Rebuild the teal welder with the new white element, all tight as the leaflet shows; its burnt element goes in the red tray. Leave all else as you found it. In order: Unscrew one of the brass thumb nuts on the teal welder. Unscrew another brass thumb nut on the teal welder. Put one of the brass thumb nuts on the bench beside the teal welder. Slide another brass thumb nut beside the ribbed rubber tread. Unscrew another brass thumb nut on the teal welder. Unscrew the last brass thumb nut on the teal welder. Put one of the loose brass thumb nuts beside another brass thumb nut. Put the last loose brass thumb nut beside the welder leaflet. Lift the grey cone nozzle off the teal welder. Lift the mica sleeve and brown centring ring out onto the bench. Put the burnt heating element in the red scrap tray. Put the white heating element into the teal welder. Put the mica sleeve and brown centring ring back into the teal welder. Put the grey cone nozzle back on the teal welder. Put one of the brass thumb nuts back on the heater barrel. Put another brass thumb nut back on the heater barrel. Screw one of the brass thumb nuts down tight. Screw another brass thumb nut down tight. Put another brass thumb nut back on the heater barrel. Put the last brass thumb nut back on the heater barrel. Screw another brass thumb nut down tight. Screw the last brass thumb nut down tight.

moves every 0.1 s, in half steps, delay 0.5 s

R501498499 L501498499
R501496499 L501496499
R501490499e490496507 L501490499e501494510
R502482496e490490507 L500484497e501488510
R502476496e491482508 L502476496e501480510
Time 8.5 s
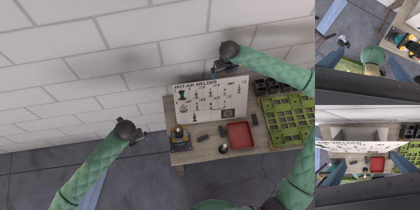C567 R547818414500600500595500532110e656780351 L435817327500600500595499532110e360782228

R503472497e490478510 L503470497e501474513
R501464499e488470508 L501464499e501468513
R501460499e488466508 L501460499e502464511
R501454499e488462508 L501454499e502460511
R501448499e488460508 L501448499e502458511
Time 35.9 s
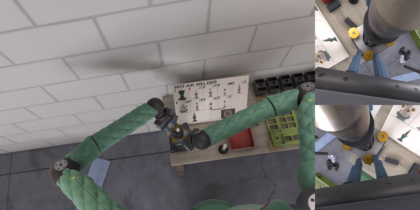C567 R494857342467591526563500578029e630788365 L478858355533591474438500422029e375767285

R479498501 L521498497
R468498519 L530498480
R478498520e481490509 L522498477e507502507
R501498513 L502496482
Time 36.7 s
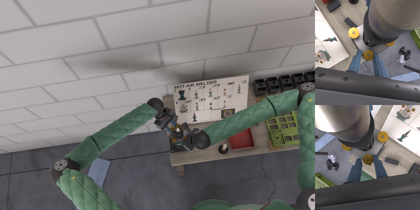C567 R494857342467591526563500578029e630789365 L478858355533591474438500422029e375768285

R479498501501500499500 L523498495
R468498519 L530498480
R478498520e483490511 L522496477
R498496515 L505496479
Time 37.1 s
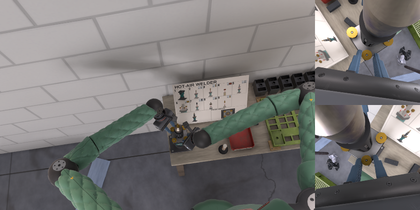C567 R496857341466591525562501578029e633788364 L476857355534591475438501422029e374767284

R508496509 L496496487
L499496493
hold
hold
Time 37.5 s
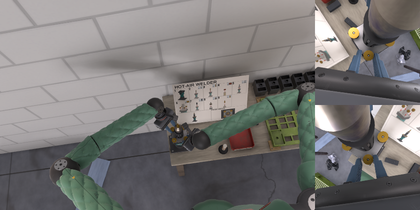C567 R494857342467591526563500578029e630789365 L478858355533591474438500422029e375767285

R522498488 L481496506e504496507
R535498476 L468496519
R525498474 L479496522
R502498482 L501498513
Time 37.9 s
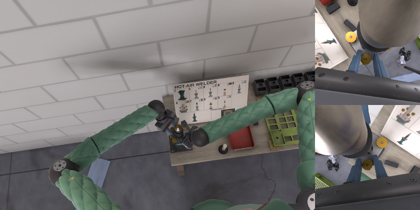C567 R493857344466591526562501578029e631787365 L479858353534591475438501421029e374768284

R479498501 L523498495
R468498519 L532500479
R478498520 L522498477
R499498514e503490503 L502498482
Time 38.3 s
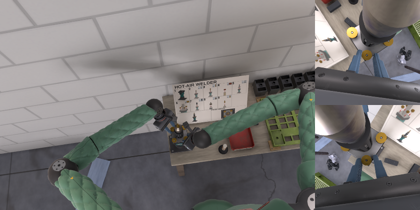C567 R496857341466591526562501578029e633788364 L476857355534591475438501422029e374767284

R524498497e523490498 L479496501
R533496477e527496494 L471496516
R524498475 L479496519
R503498483 L502498514
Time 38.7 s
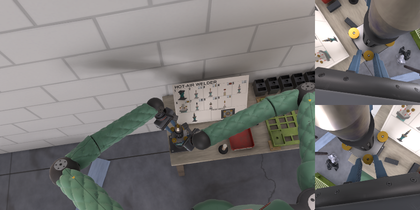C567 R494857342467591527563500578029e630789365 L478857355533591474438500422029e375767285

R479498501 L523498495
R468498519 L530498480e514504517
R478498520 L522498477
R501498513 L501498483
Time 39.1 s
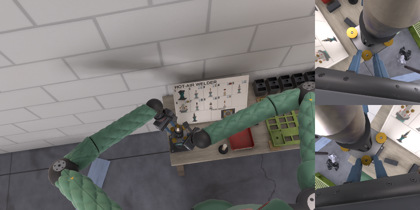C567 R496857341466591526562501578029e633788364 L476857355534591475438501422029e374767284

R524496497 L480498499
R533496477 L471496516
R524496475e513498496 L479496519
R503498483e491500503 L501496513
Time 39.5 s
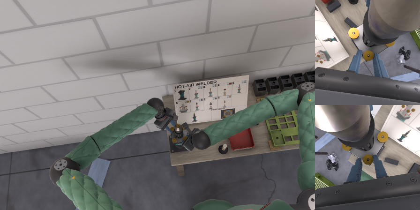C567 R494857342467591526562500578029e630788365 L479857355533591474438500422029e375767285

R479498501e474500508 L523498495
R468500519e471498510 L530500480
R478498520 L522498477
R501498513 L502498482
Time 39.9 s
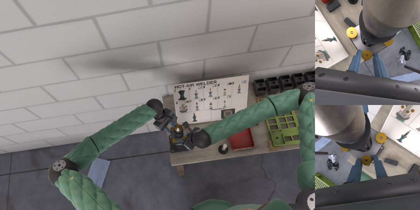C567 R496857341466591526562501578029e633788364 L476857355534591475438501422029e374767284

R526496495 L480496499
R533496477 L471496516
R522496477 L479496519e509498513
R502498485 L498496515
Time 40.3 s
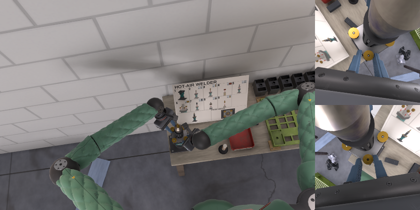C567 R494857342467591526562500578029e630788365 L478857355533591474438500422029e375767285

R490498495 L510496502
R490496510 L509498486
R493496510 L508496488
hold
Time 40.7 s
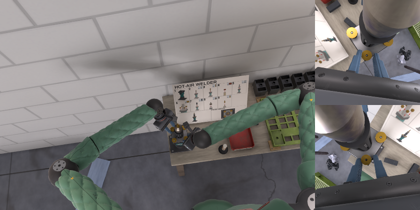C567 R497857341466591526562501578029e633788364 L476857355534591475438501422029e374767284

hold
R503496497501500501484 L503496497500500500484
hold
R501498499500500500500
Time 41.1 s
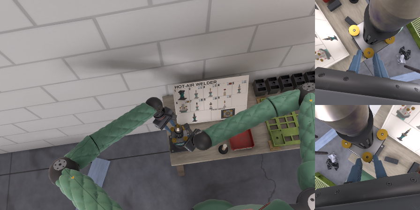C567 R496857341467591526562500578028e632789364 L477857356533591474438500422028e374766285

hold
hold
R501492499 L501492499
R501486499 L501486499
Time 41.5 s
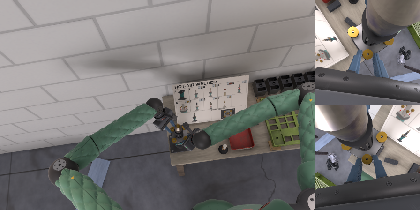C567 R496857341467590526562500578028e632788364 L477857355533591474438501422024e374766285

hold
hold
hold
L501492499
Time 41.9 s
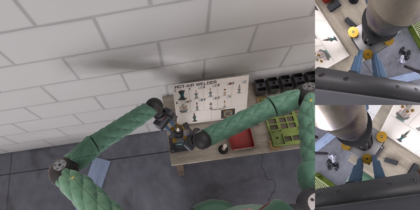C567 R496857341467590526562500578024e632788364 L477857355533591474438501422023e374766285

L501496499500500500510
L501498499500500500505
hold
hold
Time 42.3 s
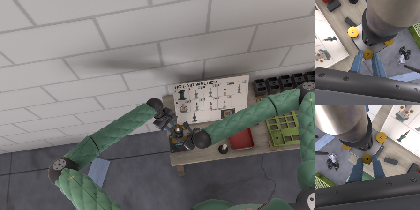C567 R496856341467591526562500578024e632788365 L477857355533591474438500422023e374766284

L503500497
L513500493
L522500488
L515500484
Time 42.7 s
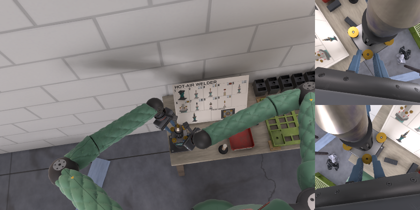C567 R496855341467590526562500578024e632788364 L477857355533591475438500422029e374766285

L498500486
L477498502
L468498519e501496504
Re496492504 L478498520e508498512
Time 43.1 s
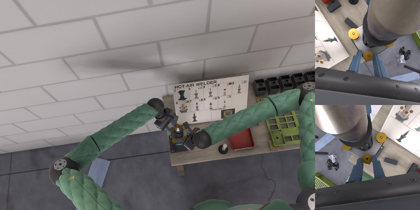C567 R496856341467591526562500578024e632788364 L478857355533591474438500422029e375767285

L499498514
L526498495
L535498479
L525496474
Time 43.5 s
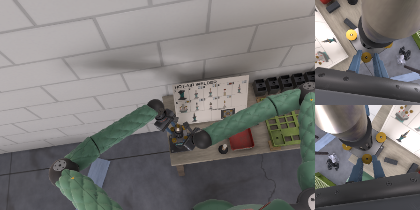C567 R496855341466590526562501578024e632788364 L477857354533591475438501422029e374767284

L502496482
L477498499
L467498517
L479498522e509500513
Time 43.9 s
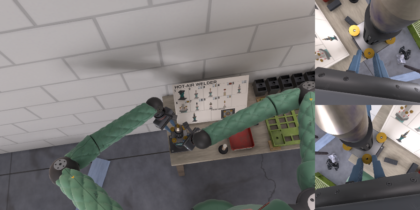C567 R496855341467591526562500578024e632787365 L477858355533591474438500422029e375767285

L501496516e515498522
L524496497
L533498477
L522498474
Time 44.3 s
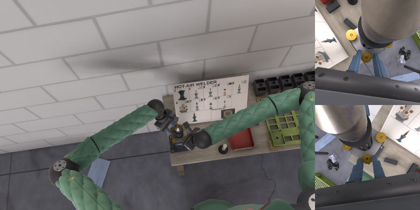C567 R496855341466590526562501578024e632787365 L477857354533591475438501422029e374767284

L504496480
L479496501
L470498517
L478498520
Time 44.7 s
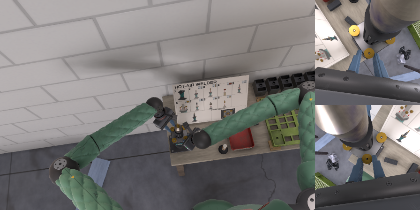C567 R496856341467591526562500578024e632787365 L477857356533591474438500422029e375766285

L498498515
L511496500
L512494486
L509494486e504502504
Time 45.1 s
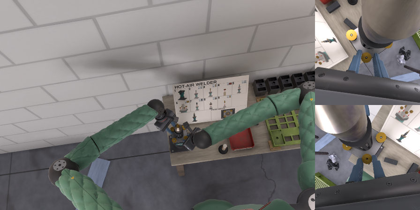C567 R496855341466590526562501578024e632787365 L477857354533591475438501422029e374767284

Le507498510
hold
L501498499500500500484
R500496497
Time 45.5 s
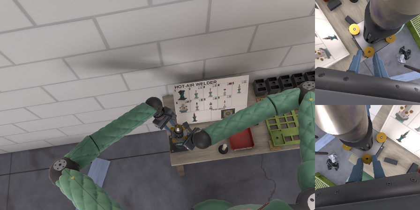C567 R496855341467591526562500578024e632787365 L476857356533591474438500422028e375767285

hold
hold
hold
L501492499
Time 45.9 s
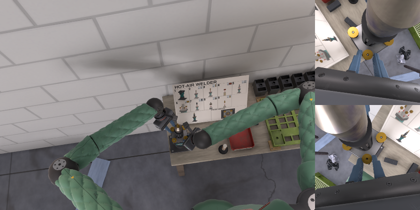C567 R496856341467591526562500578024e632787365 L477857355533591474438500422028e374766285

L501486499
hold
L501484499
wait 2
L501492499
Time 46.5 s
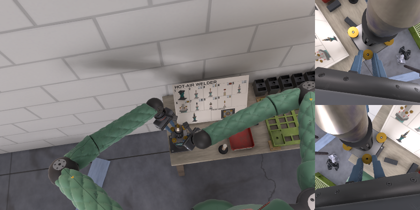C567 R496855341467591526562500578024e632787365 L477857355533591474438500422023e374766285

L501496499499500499510
L501498499499500499505
hold
hold
L500500497500502500500
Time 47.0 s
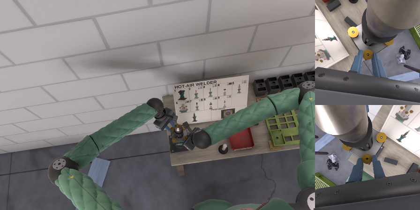C567 R496855341467591526562500578024e632787365 L477857355532591475438500422023e374766285

L500502497500516500500
L501502499500532500500
L503502497500538500500
L501498499500538500500e527498535
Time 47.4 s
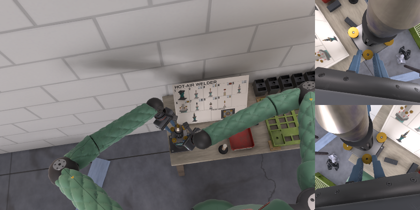C567 R496855341467590526562500578024e632787365 L477857355533591474438500422028e374766285

L503498497500540500500
L501496499501536501500
L501498499501522501500
L499496499500508500500
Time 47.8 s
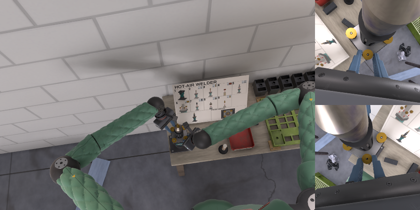C567 R496855341467591526562500578024e632787365 L477857355530591470429501430028e376767287

hold
L500496497500500500484
hold
hold
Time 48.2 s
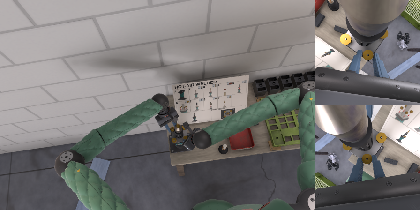C567 R496855341467591526562500578024e632787365 L477858355521591463412501452028e380766292

hold
L501498499500496500500
L501498499500484500500
L501498499500470500500
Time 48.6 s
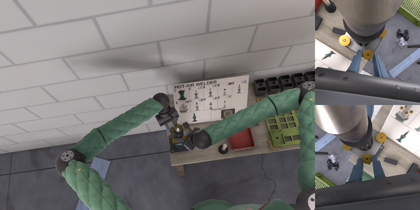C567 R496855341467590526562500578024e632787365 L477858355519591462410501456026e381765293

L500498497500462500500e487510480
L500498497500460500500
L500498497500460500500
L500498497500462500500e487508480
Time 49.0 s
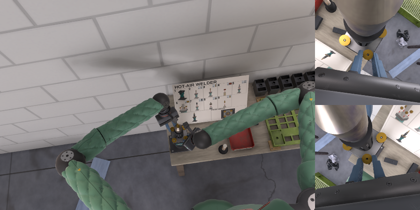C567 R496855341467591526562500578024e632787365 L477858355520591463412501453023e381766293

L500498497500462500500
L500498497500460500500
L500498497500460500500
L500498497500462500500e489504483
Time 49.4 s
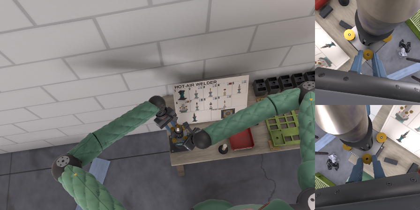C567 R496855341467591526562500578024e632787365 L477858355529591470428500431023e377767288

L500498497500462500500
L501498499500464500510
L501496499500478500505
hold
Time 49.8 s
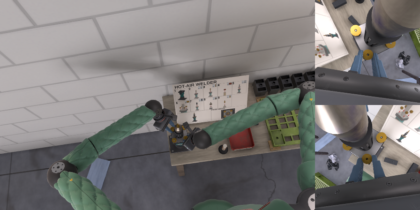C567 R496855341467591526562500578024e632787365 L477858355537591480451501413023e373767282

L501498499
hold
hold
L503496497500502500500
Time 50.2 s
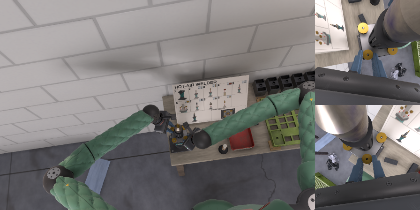C567 R496855341467591526562500578024e632787365 L477858355541591490476501403024e369767277

L503496497501516501500
L501498499501530501500e519500529
L501498499500538500500
L501496499500538500500
L503496500500538500500
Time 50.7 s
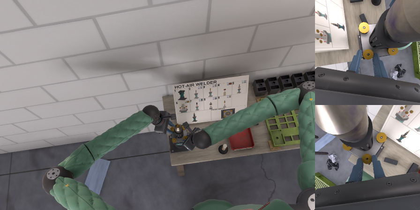C567 R496855341467591526562500578024e632787365 L477858355541591491476501403028e369767276

L506496497500538500500
L514498495500524500500
L523496490e518500525
L513496485e508498512
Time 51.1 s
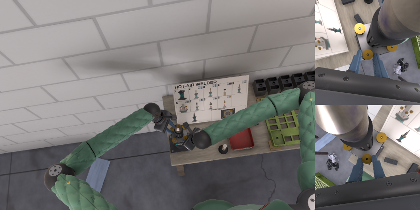C567 R496855341467591526562500578024e632787365 L477858355539591483459501409028e371767280

L495496486501500501500e501500501
L476498501
L470498517
L481498521
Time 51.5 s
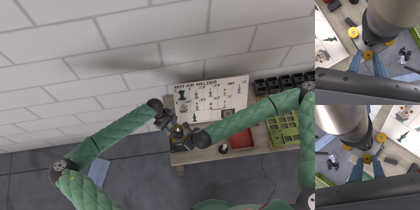C567 R496855341467591526562500578024e632787365 L478858355534591474438501421028e374768284

L502498514
L526498495
L533498477
L522496474
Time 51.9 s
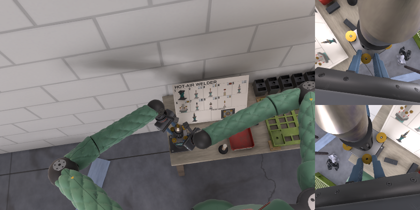C567 R496855341467590526562500578024e632787365 L478857354533591475438501422028e374766284

L501496483
L477498502
L470498517e503502503
L481498521e509500513
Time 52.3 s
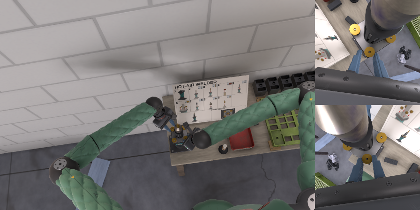C567 R496855341467591526562500578024e632787365 L477857356533591474438500422029e375767285

L502498514e516504520
L524498497e518506522
L532498479
L522496474
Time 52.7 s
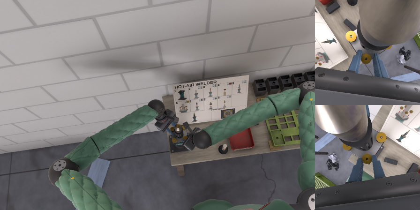C567 R496855341467590526562500578024e632787365 L478857354533591475438501422029e374767284

L501496480
L477498499
L470498517
L481498521
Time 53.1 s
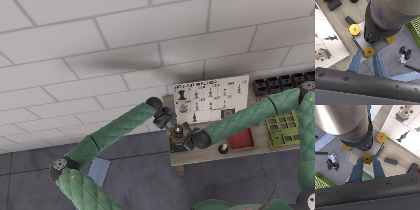C567 R496855341467591526562500578024e632787365 L477858356533591474438500422029e375766285

L502498514
L524498497
L532498479
L522496474e505502506
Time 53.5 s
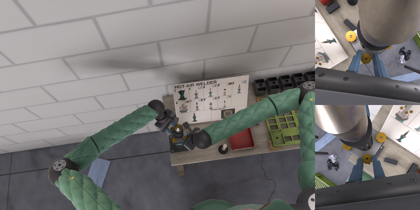C567 R496855341467590526562500578024e632787365 L478857354533591475438501422029e374766284

L504496480
L495498488
hold
hold
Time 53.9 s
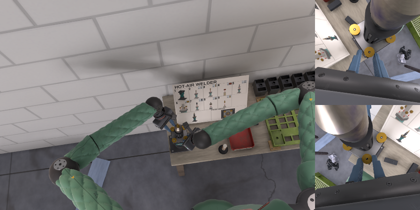C567 R496855341467591526562500578024e632787365 L477857356533591474438501422029e375767285

hold
L483498508
L470498520
L479498522
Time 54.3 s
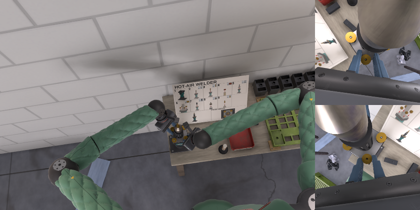C567 R496855341467590526562500578024e632787365 L479857353533591475438501422029e374766284

L502498514
L524498497
L532498479
L522496474e505504506
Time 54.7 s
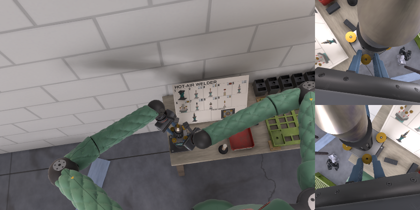C567 R496855341467591526562500578024e632787365 L478857354533591475438501422029e374766284

L501496480e499500499
L477496502e497500497
L470498517e503504503
L481498521
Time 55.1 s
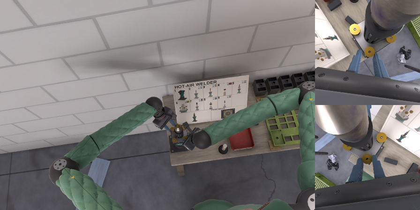C567 R496855341467591526562500578024e632787365 L477858356533591474438500422029e375767285

L502498514
L526498495
L533498477
L522496474
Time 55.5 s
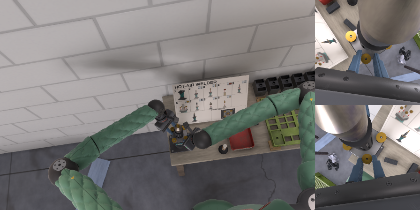C567 R496855341467590526562500578024e632787365 L478857354533591475438501422028e374766284

L499498482
L477498502
L470498517e503500503
L481498521e509498513
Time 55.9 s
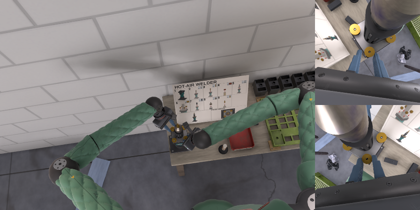C567 R496855341467591526562500578024e632787365 L477857356533591474438500422029e375766285

L501498516
L511496500
L512494486
L509494486
